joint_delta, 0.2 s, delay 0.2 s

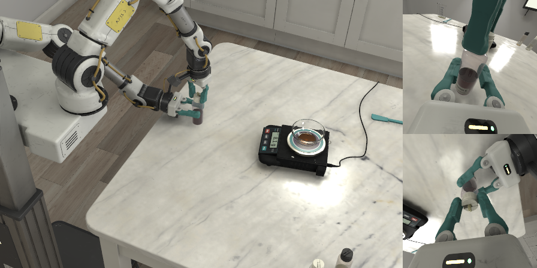R joints 21 42 -9 112 13 27 -25, 392 -360 111, 0 0 -100, 25 97 0, 26. L joints -26 112 50 45 90 41 9, 392 -360 53, 14 -99 -5, -99 -14 0, 29. Torso joints 801. Camera -860 -933 1265, 66 29 -69, 42 -91 1

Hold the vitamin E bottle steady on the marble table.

R400519390499656521898490 L501500500501500500498491
